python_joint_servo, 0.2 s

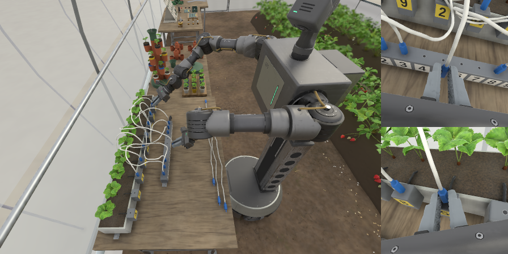R joints 81 43 -115 83 -4 -16 -82, 729 -278 115, 75 32 -57, 40 -92 0, 13. L joints 87 -4 -128 100 -72 -62 22, 579 46 89, 82 -2 -58, -3 -100 0, 12. Torso joints 777. Base. Camera 474 626 884, 1 -66 -75, -100 3 -4
right.servo_j([1.416, 0.751, -2.013, 1.450, -0.062, -0.277, -1.438])
right.gripper.move(0.013)
left.servo_j([1.519, -0.074, -2.230, 1.738, -1.252, -1.077, 0.389])
left.gripper.move(0.012)
torso.move(0.777)
base.move(0.000, 0.000, 0.000)

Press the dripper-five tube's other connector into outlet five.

right.servo_j([1.419, 0.750, -2.013, 1.449, -0.072, -0.276, -1.435])
right.gripper.move(0.027)
left.servo_j([1.518, -0.074, -2.230, 1.738, -1.252, -1.078, 0.389])
left.gripper.move(0.000)
